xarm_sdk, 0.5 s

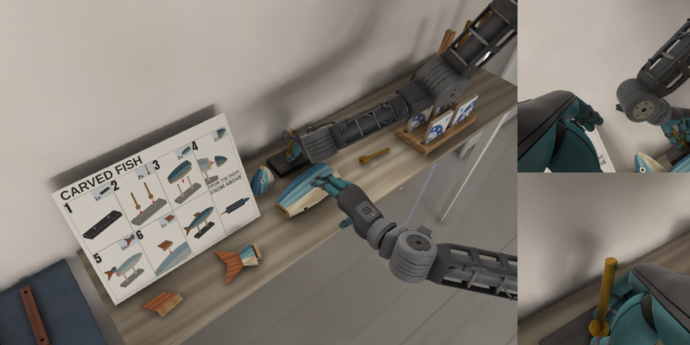R 556 -281 839, 38 -21 -90, -49 -87 -1, 16, tips 14 31 124, 24 63 125, 6 62 124, -10 43 56. L 522 11 981, 36 -61 -71, -34 62 -71, 96, tips 15 12 123, 21 -106 124, 4 -106 125, -13 -107 122. Base. Camera 761 550 1716, -9 -66 -75, -99 12 0
right.set_servo_cartesian([555.8, -280.7, 839.2, -179.5, -25.4, -29.8])
right.set_gripper_position(142)
right.move_thumb(14.3, 31.2, 123.6)
right.move_index(23.8, 62.6, 125.4)
right.move_middle(6.0, 61.9, 123.7)
right.move_ring(-10.1, 42.8, 55.6)
left.set_servo_cartesian([522.1, 10.9, 980.9, -135.0, 0.9, -150.1])
left.set_gripper_position(850)
left.move_thumb(15.1, 12.0, 123.1)
left.move_index(21.1, -105.7, 124.2)
left.move_middle(4.0, -106.3, 125.3)
left.move_ring(-12.5, -106.9, 121.6)
base.move(0.0, 0.0, 0.0)

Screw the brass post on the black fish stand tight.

right.set_servo_cartesian([556.1, -282.1, 838.0, -180.1, -25.3, 0.3])
right.set_gripper_position(271)
right.move_thumb(14.4, 23.3, 123.9)
right.move_index(23.8, 70.9, 125.6)
right.move_middle(6.0, 70.9, 124.5)
right.move_ring(-10.1, 40.8, 59.6)
left.set_servo_cartesian([521.7, 10.7, 980.9, -135.0, 0.9, -150.1])
base.move(-0.1, 0.0, 0.0)
